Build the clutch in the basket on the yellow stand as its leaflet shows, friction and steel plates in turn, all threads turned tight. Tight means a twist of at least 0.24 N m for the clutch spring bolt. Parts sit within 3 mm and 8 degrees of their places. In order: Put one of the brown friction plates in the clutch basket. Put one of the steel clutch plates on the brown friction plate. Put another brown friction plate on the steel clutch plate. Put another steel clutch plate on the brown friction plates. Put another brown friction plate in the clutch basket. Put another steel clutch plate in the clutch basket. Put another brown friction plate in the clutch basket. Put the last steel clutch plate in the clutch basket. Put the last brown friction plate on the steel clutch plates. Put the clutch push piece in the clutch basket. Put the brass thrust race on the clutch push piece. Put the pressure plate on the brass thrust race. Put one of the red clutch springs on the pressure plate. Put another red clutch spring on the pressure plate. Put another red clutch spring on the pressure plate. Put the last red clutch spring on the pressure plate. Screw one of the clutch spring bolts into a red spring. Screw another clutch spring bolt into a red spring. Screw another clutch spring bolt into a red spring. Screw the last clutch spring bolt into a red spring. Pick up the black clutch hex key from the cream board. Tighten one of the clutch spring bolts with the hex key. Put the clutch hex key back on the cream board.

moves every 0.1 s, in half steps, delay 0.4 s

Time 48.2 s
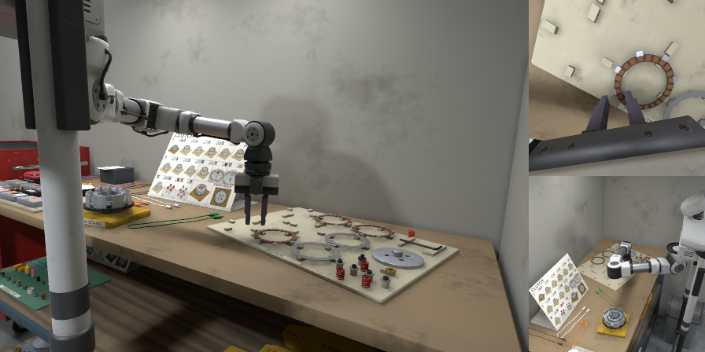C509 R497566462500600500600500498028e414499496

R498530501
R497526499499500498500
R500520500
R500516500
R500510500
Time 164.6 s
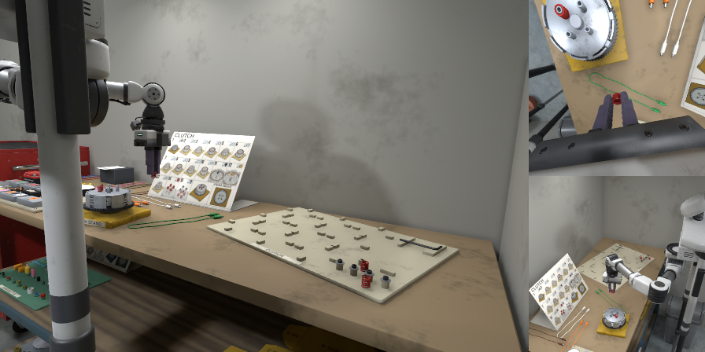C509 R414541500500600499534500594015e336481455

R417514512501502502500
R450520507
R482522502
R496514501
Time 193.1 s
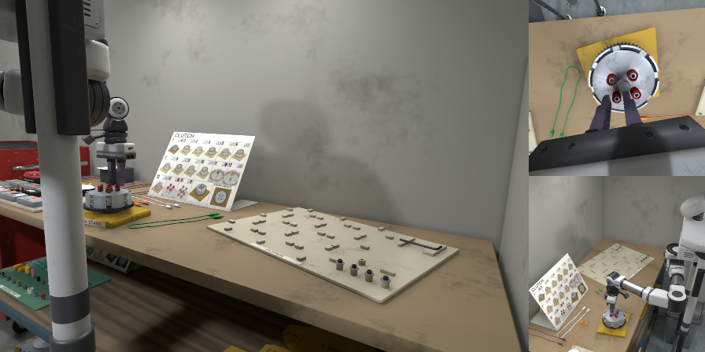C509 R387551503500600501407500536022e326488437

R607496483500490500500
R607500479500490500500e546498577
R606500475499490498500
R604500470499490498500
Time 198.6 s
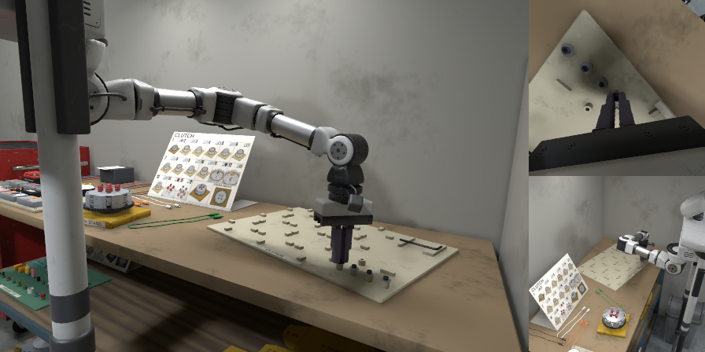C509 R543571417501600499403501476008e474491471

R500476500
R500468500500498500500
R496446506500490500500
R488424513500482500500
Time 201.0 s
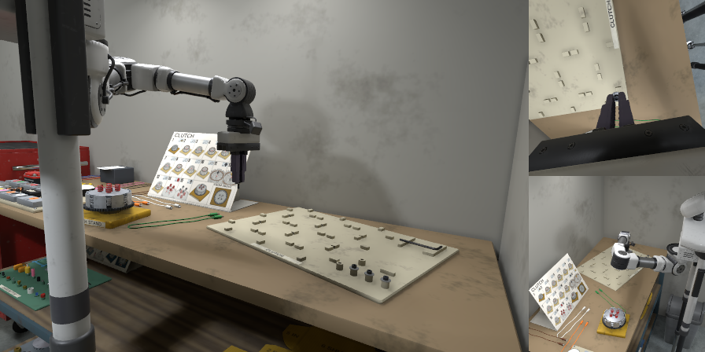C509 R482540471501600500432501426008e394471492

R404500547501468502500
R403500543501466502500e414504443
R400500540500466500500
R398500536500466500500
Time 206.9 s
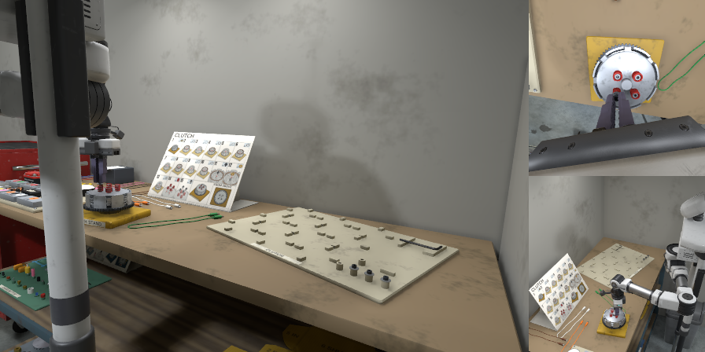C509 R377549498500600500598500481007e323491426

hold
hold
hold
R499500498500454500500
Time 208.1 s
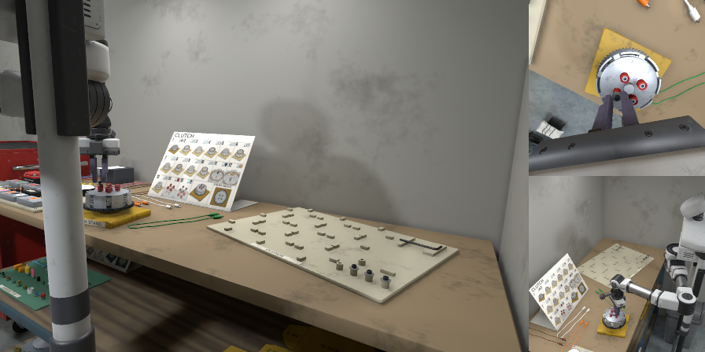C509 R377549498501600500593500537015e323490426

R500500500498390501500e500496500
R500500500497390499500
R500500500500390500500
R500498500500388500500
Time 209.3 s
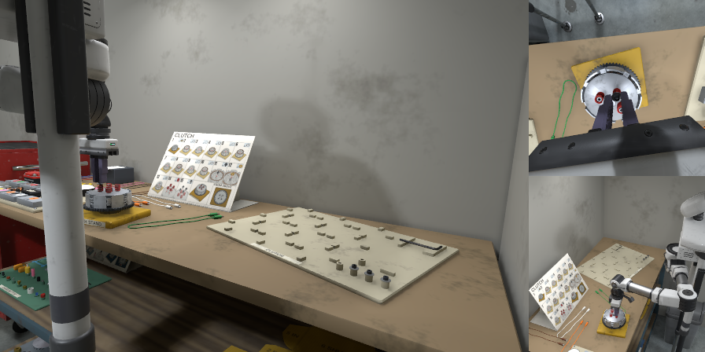C509 R377549498501600500404501528015e323485426

R500500500498390501500
R500500500500390500500
R498500501500390500500
R498500501498390501500
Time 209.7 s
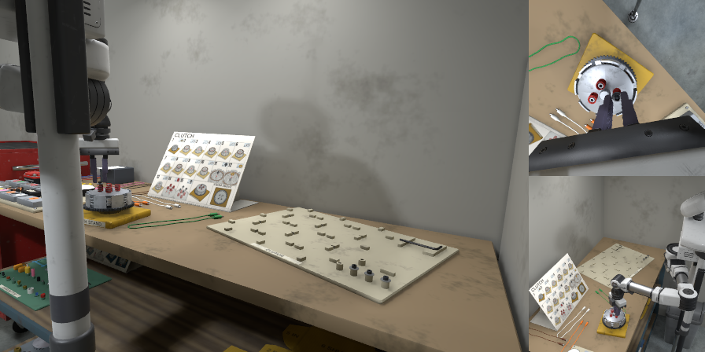C509 R377549498501600501414501449015e323484425

R500500500498390501500e503488503
R500500500500390500500
R500500500500396500500
R499500498500434500500
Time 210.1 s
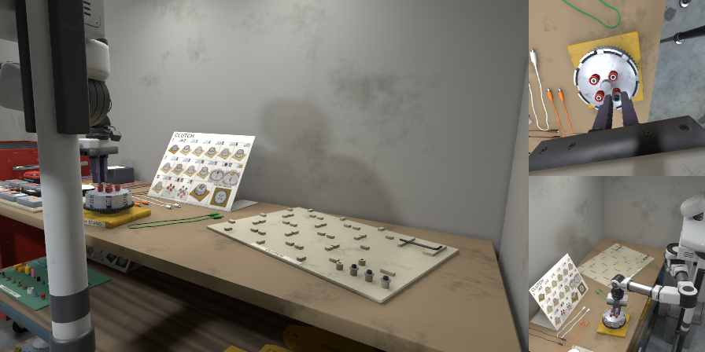C509 R377549498501600501469501405015e324480425

R500500500
hold
R500500500500500500484
hold
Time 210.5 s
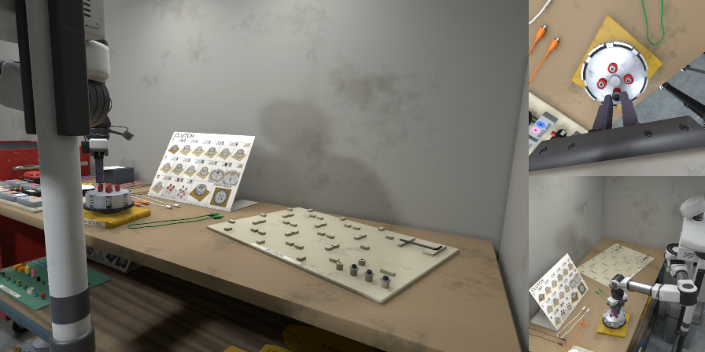C509 R377549498500600501553500415015e324477426

hold
hold
hold
hold
R500500500500508500500
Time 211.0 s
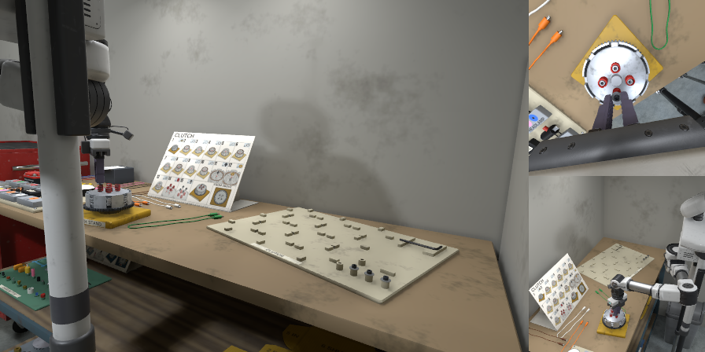C509 R377549498500600501557500418015e325477426

R500500500500546500500
R500500500500588500500e496520499
R500500500500606500500
R500500500500610500500
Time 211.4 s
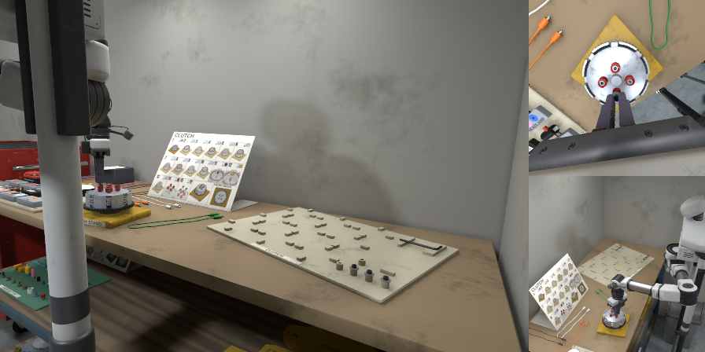C509 R377549498500600501557500418008e325477426

R500500500500610500500
R500500500502610499500
R502500499502610499500
R502500499502612499500e497518497
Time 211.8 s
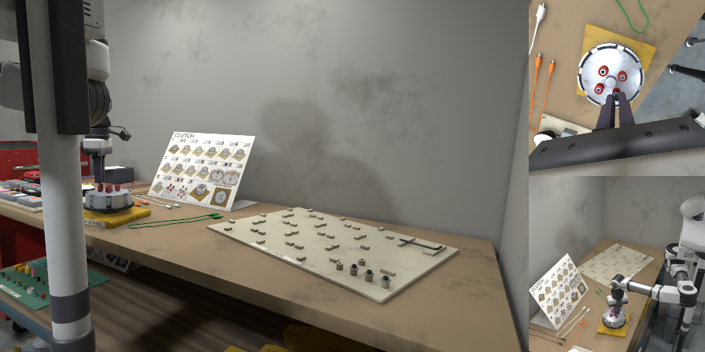C509 R377549498500600501506501400008e324479426

R502500499500612500500
R500500500499610498500
R500498500499610498500
R500498500502610499500
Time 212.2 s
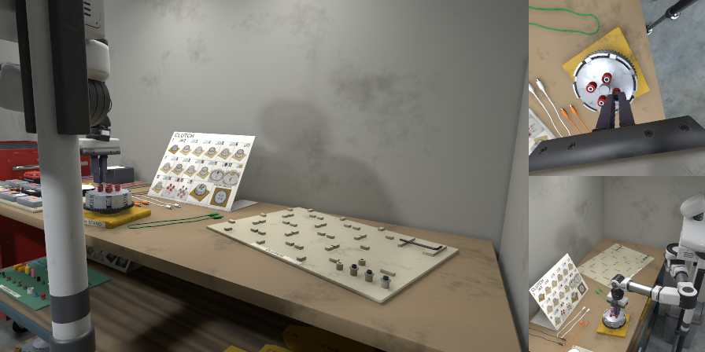C509 R377549498500600501431501428008e324481426

R500498500502610499500
R500498500502610499500e500516500
R500498500500612500500
R500498500500612500500
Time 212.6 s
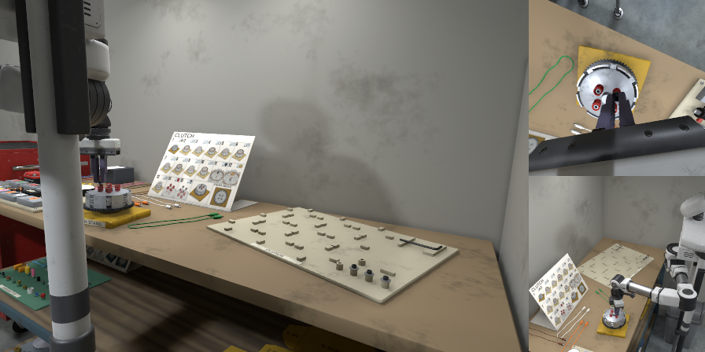C509 R377549498501600500400501502008e323484426

R500498500502610499500
R500498500502610499500
R500498500500610500500
R500498500500610500500
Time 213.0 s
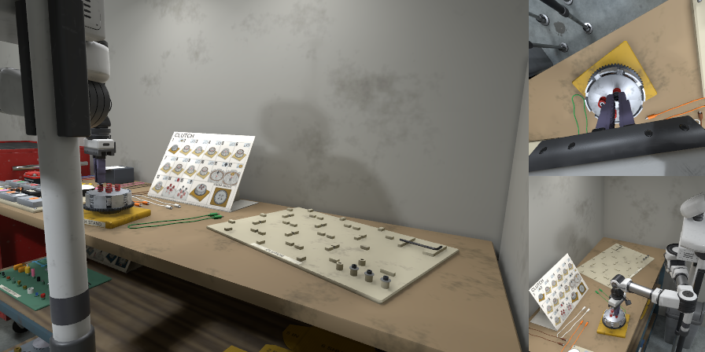C509 R377549498501600501427500568008e323487426

R500498500500612500500
R500498500500612500500
R500498500502610499500
R500498500502610499500e501514502
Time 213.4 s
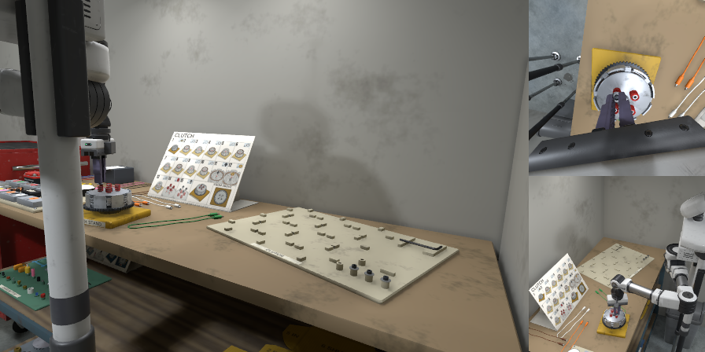C509 R377549498501600500511500599008e323488425

R500498500502610499500
R501498502502610499500
R501498502502612499500
R501498502500604500510
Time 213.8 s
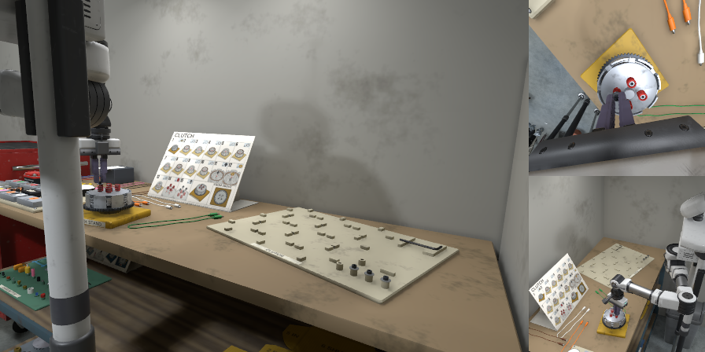C509 R377549498501600500580499559008e323489426

R501498502500564500507
R501500502502524499500
hold
hold
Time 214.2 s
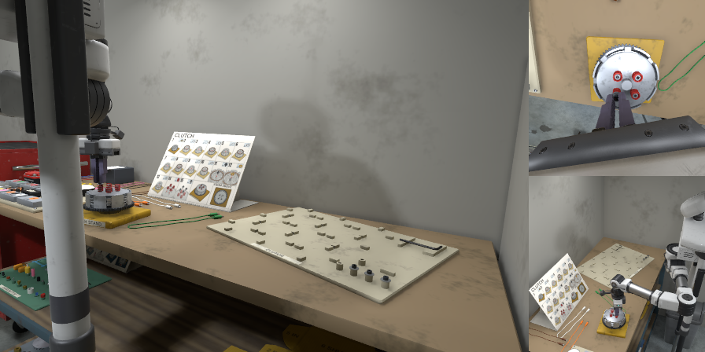C509 R377549498500600500598500481008e323491426

hold
hold
hold
hold
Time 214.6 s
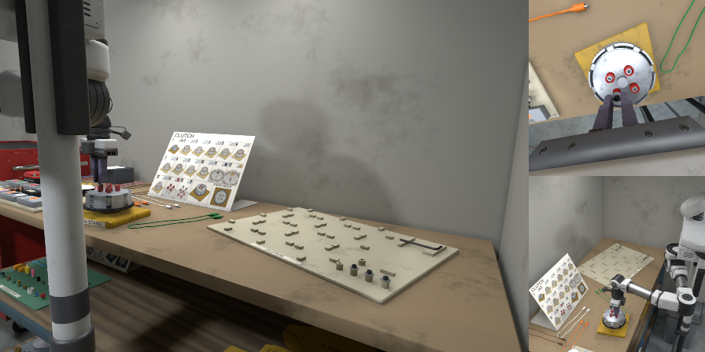C509 R377549498500600500588500453015e323491426

R500500500500454500500
R500500500498408501500
R499500498497390499500e499498498
R500500500500390500500
R500500500500390500500
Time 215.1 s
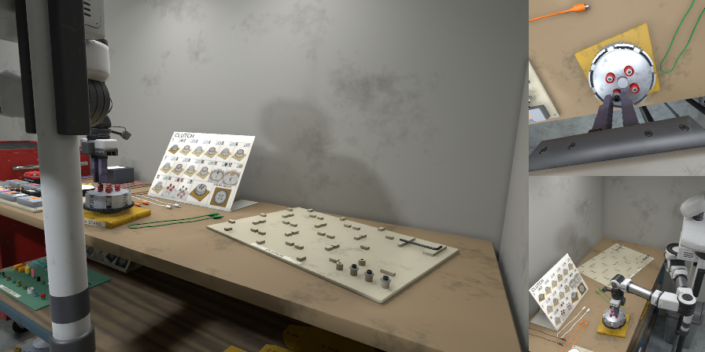C509 R377549498500600500590500457015e323491426

R502500499500390500500e499500498
R500500500498388501500
R500500500498388501500
R500500500500390500500
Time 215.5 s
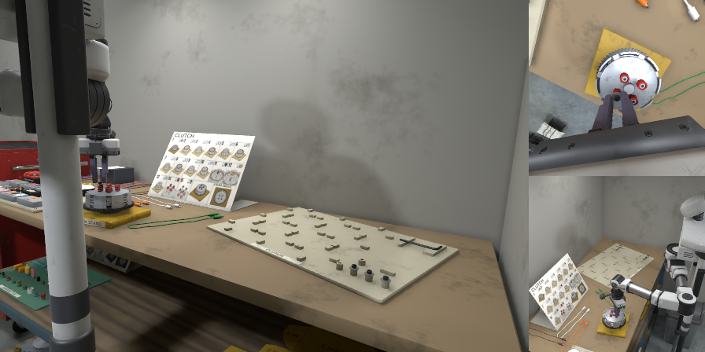C509 R377549498501600500597499526015e323490426

R500500500500390500500
R500500500500390500500
R500500500500390500500
R500500500500390500500e499500498
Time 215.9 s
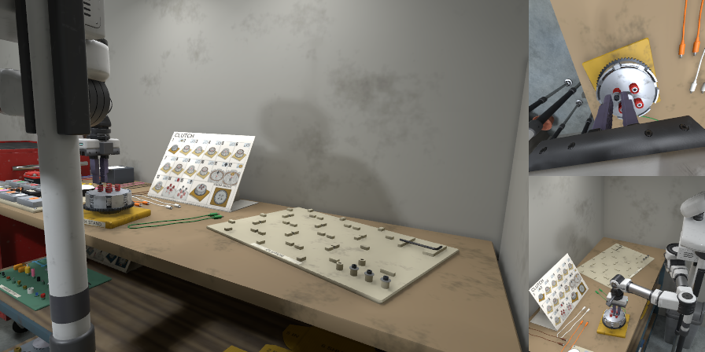C509 R377549498501600500537500593015e323489426

R500500500499390498500
R500500500499390498500
R498500501498388501500
R500500500498388501500
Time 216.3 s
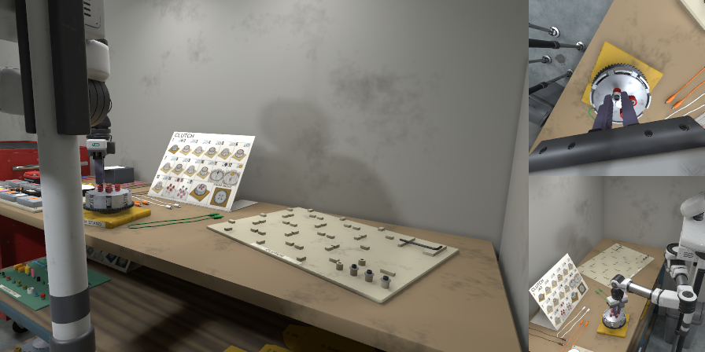C509 R377549498501600501457500590015e323487426

R500500500498390501500
R500500500500390500500
R500498500500390500500
R500498500498390501500e500494500
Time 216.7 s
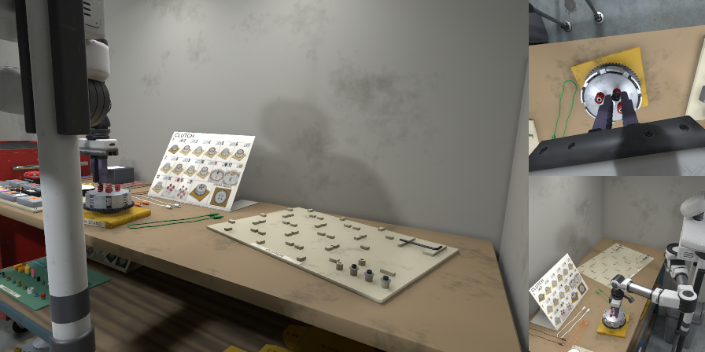C509 R377549498501600501404501529015e323486425

R500500500498390501500
R500502500500390500500
R500500500500390500500
R500500500498388501500
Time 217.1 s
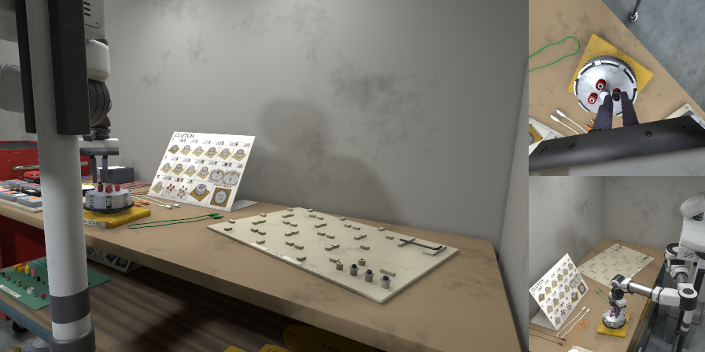C509 R377549498501600501414501449015e323483425

R500500500498388501500e501492502
R500500500500390500500
R500500500500398500500
R500500500498436501500
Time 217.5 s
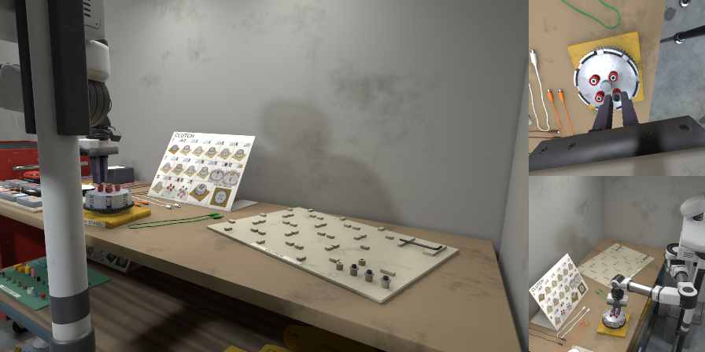C509 R377549498501600501479501402015e324481425

R500500500498476501500
R500500500500496500500
R499500498500500500485
hold
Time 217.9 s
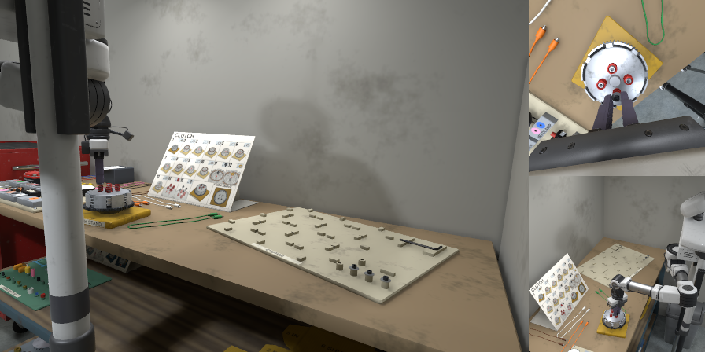C509 R377549498500600501553500415015e324479426

R500500500
hold
hold
hold
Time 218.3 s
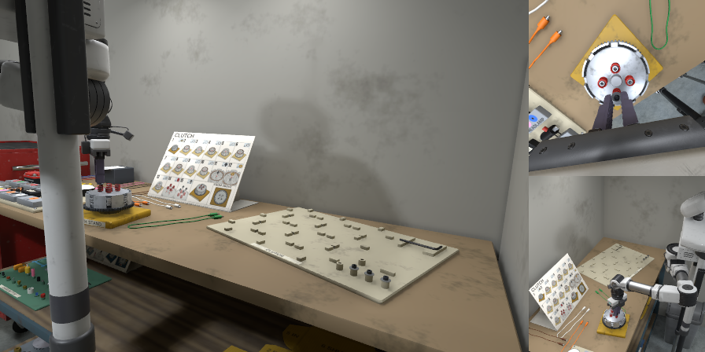C509 R377549498500600500557500418015e324478426

R500500500500508500500
R500500500502546499500
R500500500502588499500
R500500500500606500500
R500500500500610500500e498518501
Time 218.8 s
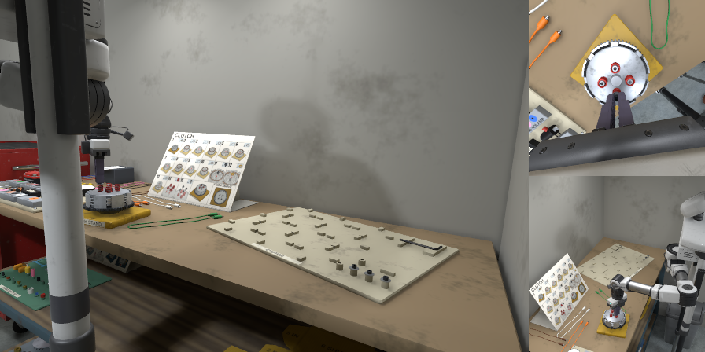C509 R377549498500600500556500417007e324478426

R500500500500610500500
R500500500502610499500
R502500499502612499500
R502500499500612500500
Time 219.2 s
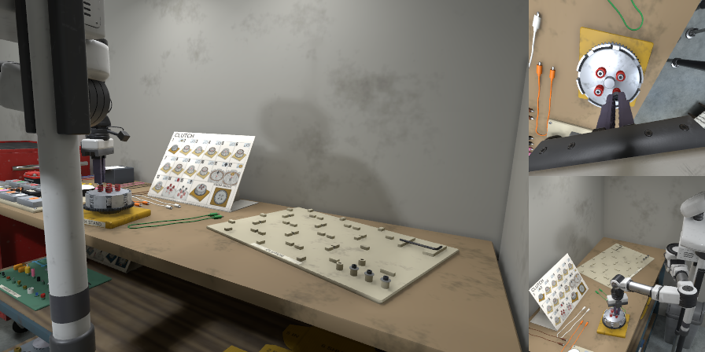C509 R377549498500600501506501400007e324480426

R502500499500610500500
R500500500499610498500e498520501
R500498500499610498500
R500498500502610499500
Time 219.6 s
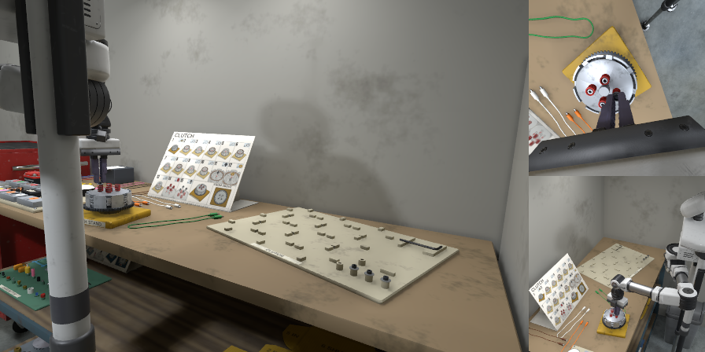C509 R377549498500600501423501436007e323483425

R500498500502612499500
R500498500502612499500
R500498500500610500500
R500498500500610500500
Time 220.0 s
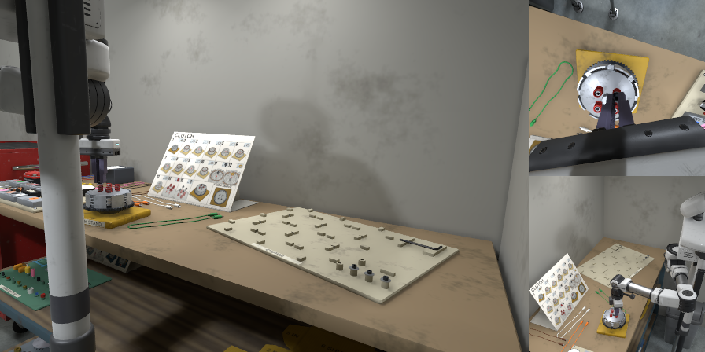C509 R377549498501600500401501513007e323486426

R500498500502610499500
R500498500502610499500e500512500
R500498500500610500500
R500498500500612500500
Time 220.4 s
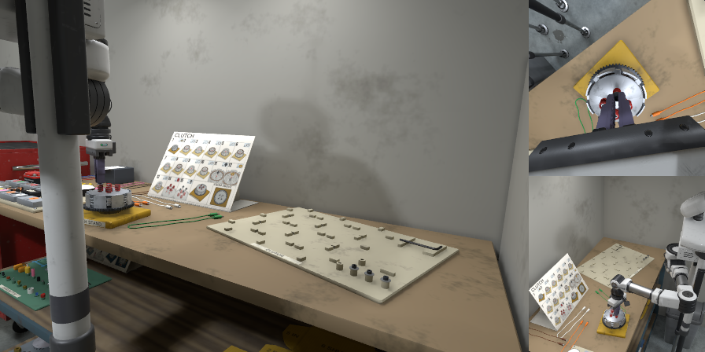C509 R377549498501600500442500582007e323487426

R500498500500612500500
R500498500502610499500
R500498500502610499500
R500498500502610499500e500510500
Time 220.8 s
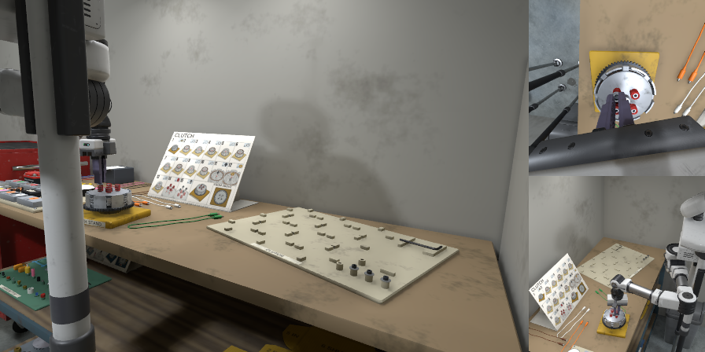C509 R377550498501600500521500598007e323489426

R500498500500610500500
R501498502502612499500
R501498502502612499500
R501498502502602499510
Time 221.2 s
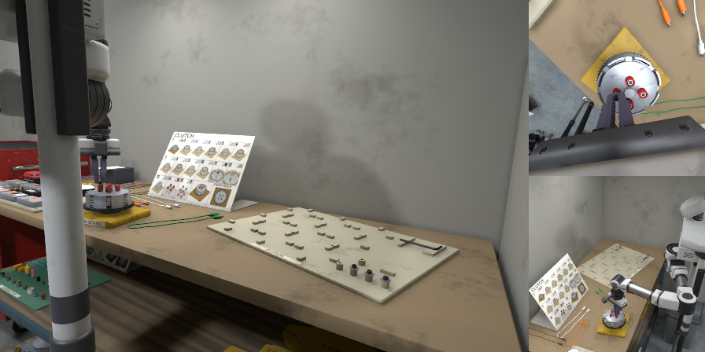C509 R377550498501600500586499550007e323490426

R501498502502564499508
R501500502500524500500
hold
hold
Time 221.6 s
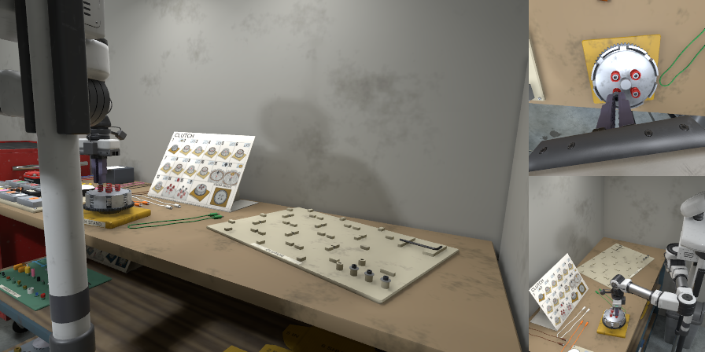C509 R377550498500600500596500471007e323491426

hold
hold
hold
hold
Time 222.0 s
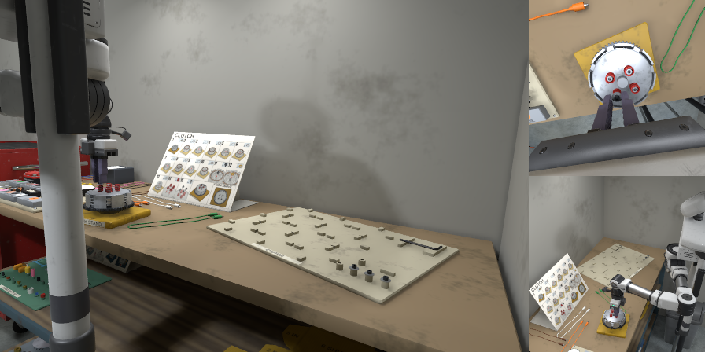C509 R377550498500600500588500453015e323491426

R500500500500454500500e500508500
R499500498500408500500
R499500498500390500500
R500500500500390500500
R500500500498390501500
R500500500498390501500
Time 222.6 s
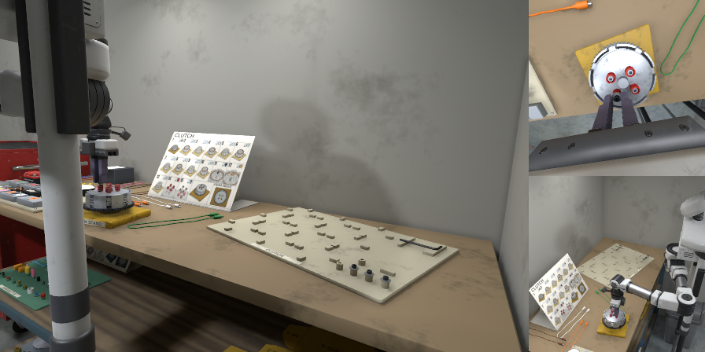C509 R377550498500600500594500465015e323491426

R500500500500390500500
R500500500500390500500
R500500500500388500500e499498496
R500500500500388500500
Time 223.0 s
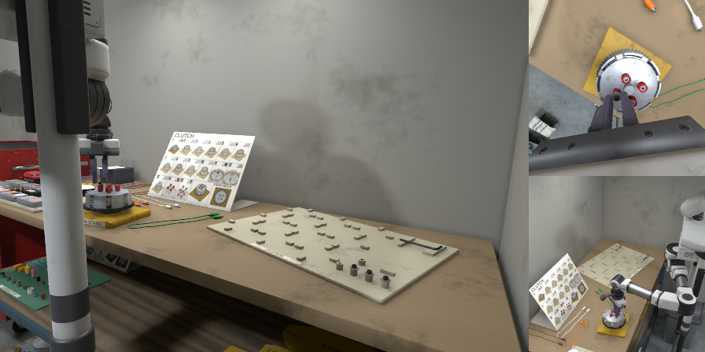C509 R377550498501600500589499545015e323490426

R500500500499390498500
R500500500497390499500
R500500500498390501500
R500500500500390500500e503496501
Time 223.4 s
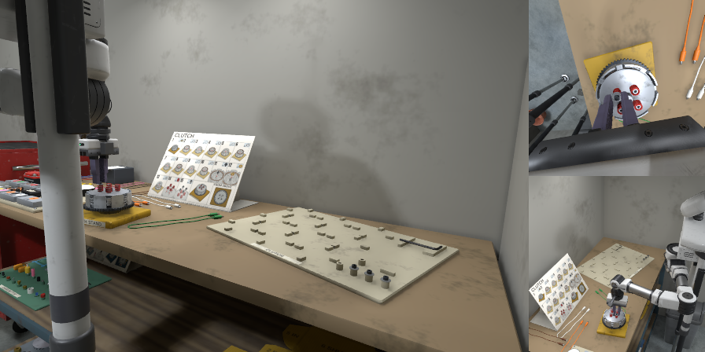C509 R377550498501600500527499596015e323489426

R500500500500390500500
R500500500500388500500
R500500500498390501500
R500500500498390501500e501496504
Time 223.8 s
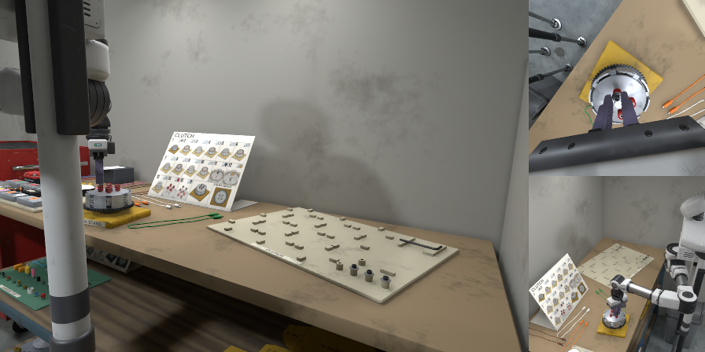C509 R377550498501600500448501585015e323487426

R500500500500390500500
R500500500500390500500
R500500500500388500500
R500498500498388501500
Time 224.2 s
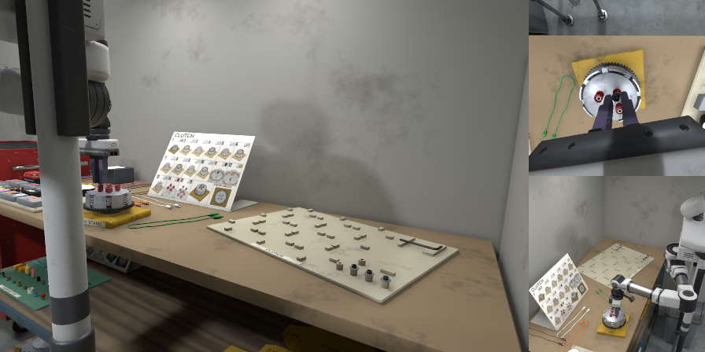C509 R377550498501600501402501519015e323486425

R500500500498390501500
R500500500500390500500e500496500
R500500500500390500500
R500500500498390501500
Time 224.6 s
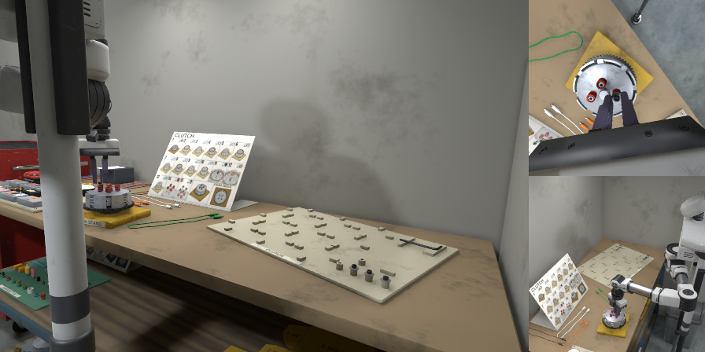C509 R377550498501600501420501440015e323484425

R500500500498390501500
R500500500500396500500
R500500500500434500500
hold
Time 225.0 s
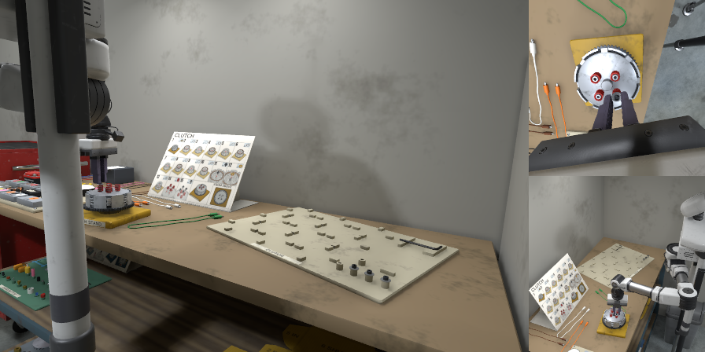C509 R377549498500600501489501401015e323482425

hold
R500500500500500500484
hold
hold
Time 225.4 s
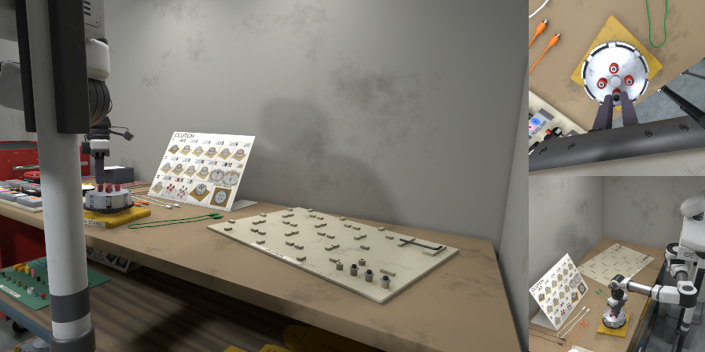C509 R377550498500600501553500415015e324479426

hold
hold
hold
R500500500500508500500
R500500500500546500500
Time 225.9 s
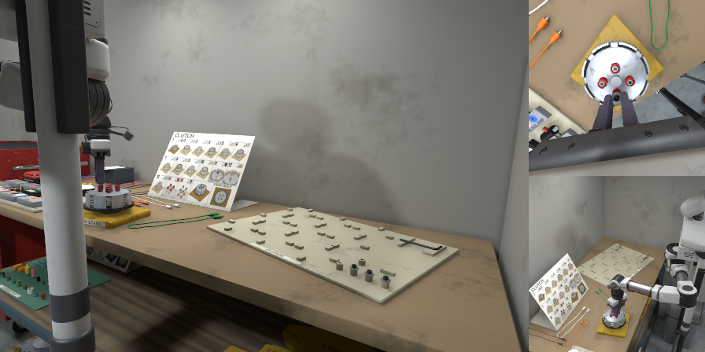C509 R377550498500600500556500417013e324479426

R500500500500588500500
R500500500500606500500e497516499
R500500500502610499500
R500500500502610499500
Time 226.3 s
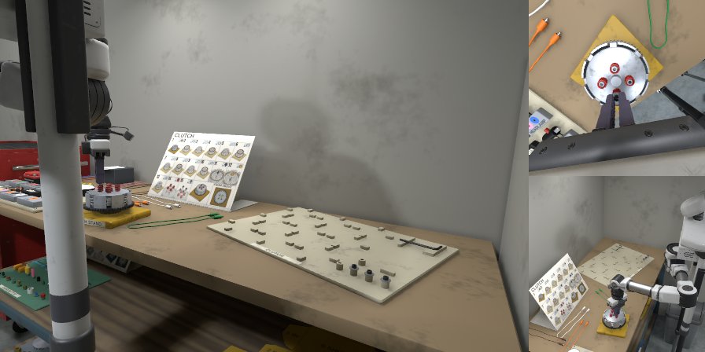C509 R377550498500600500551500414008e324479426

R500500500500610500500
R500500500500612500500
R500500500502612499500e496518495
R500500500502610499500
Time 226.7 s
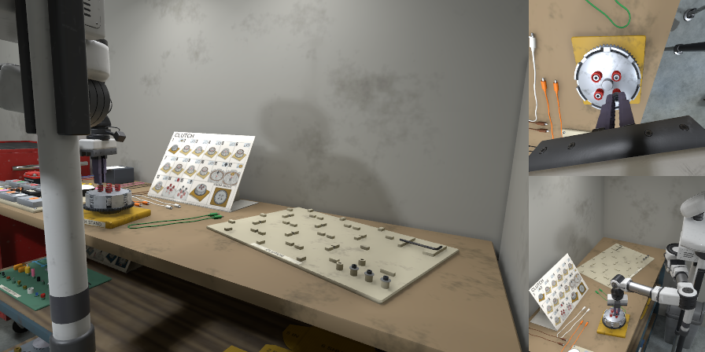C509 R377550498500600501475501403008e324482426

R500500500501610497500
R500500500499610498500
R500500500500610500500
R500500500502610499500
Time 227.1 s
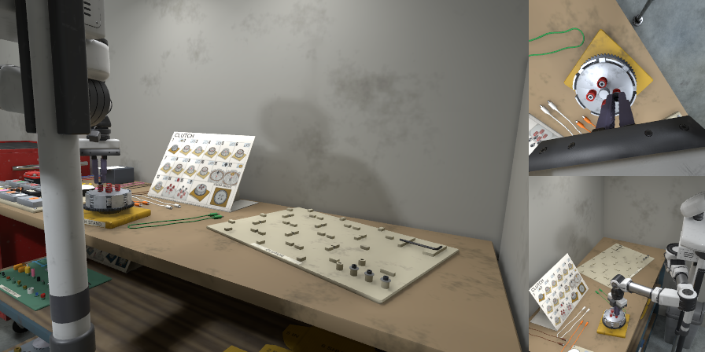C509 R377550498500600501412501453008e323484426

R500500500502612499500e500514500
R500500500502612499500
R500498500500610500500
R500498500500610500500
